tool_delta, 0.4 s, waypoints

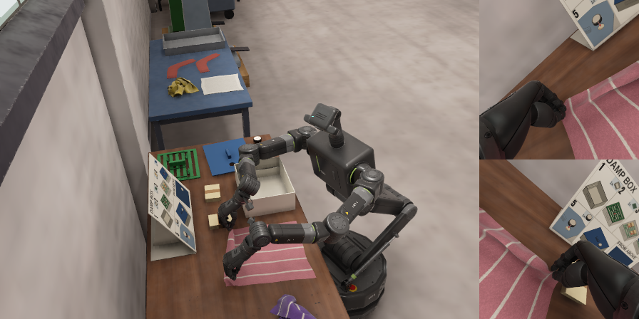R -142 1296 1331, 0 100 0, -99 0 -16, 0, tips 14 39 125, 24 50 126, 5 51 126, -12 47 122, -27 49 109. L -115 1298 1088, 0 100 0, 99 0 12, 0, tips 15 -42 124, 22 -52 126, 4 -50 125, -12 -51 122, -28 -53 109. Base. Camera 1356, -4 58 81, 100 7 0

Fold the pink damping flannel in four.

R500500500t503523491i496487494m500494497r500501500l500500500 L502490505500500504500t500505500i500495500m500493500r499493500l499493501 B500500500
